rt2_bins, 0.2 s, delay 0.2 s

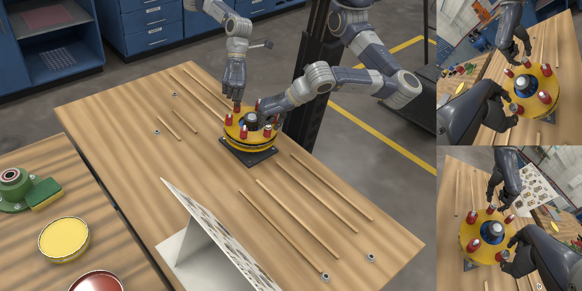R 469 137 158, 0 0 -100, 65 76 0, 18, tips 15 24 124, 15 69 125, 6 43 74, -10 40 66, -21 39 60. L 468 292 158, 0 1 -100, -65 76 0, 17, tips 15 -24 124, 15 -69 125, 7 -43 74, -10 -40 66, -22 -39 59. Base. Camera 1129 872 896, -45 -56 -70, -80 59 4

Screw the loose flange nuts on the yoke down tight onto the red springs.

0 128 128 128 128 128 128 209 128 128 128 128 128 128 128 128 128 128 128 128 128 128 128 128 128 128 128 128 145 209 128 128 128 128 128 128 128 128 128 128 128 128 128 128 128 128 128 128
